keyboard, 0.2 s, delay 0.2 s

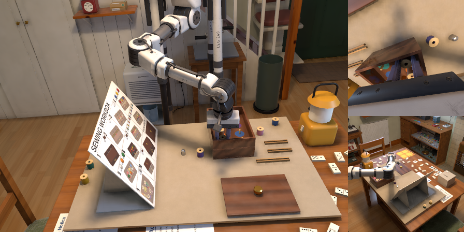R 120 691 852, 1 99 12, -99 0 12, 27. Base. Camera 789, -5 56 83, 100 9 0

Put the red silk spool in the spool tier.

> z15
